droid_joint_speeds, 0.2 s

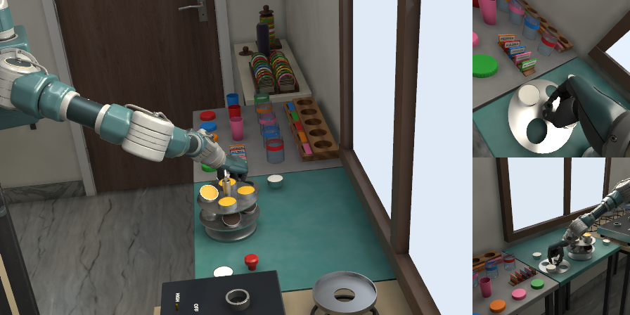R joints 68 39 -105 88 31 -34 79, 586 -77 824, -1 18 -98, 99 16 2, 8, tips 16 31 124, 16 62 125, 7 45 63, -10 43 56, -22 41 51. Torso joints 784. Base. Camera 125 -1631 1745, 26 85 -46, 94 -34 -9

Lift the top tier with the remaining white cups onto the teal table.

[-0.03, -0.02, 0.01, -0.04, -0.02, 0.02, 0.00, 1.00, 0.000, 0.000, 0.000, 0.000, 0.000, 0.000, 0.000, 0.000, 0.000, 0.000, 0.000, 0.000, 0.000, 0.000, 0.000, 0.000, 0.000, 0.000, 0.00]
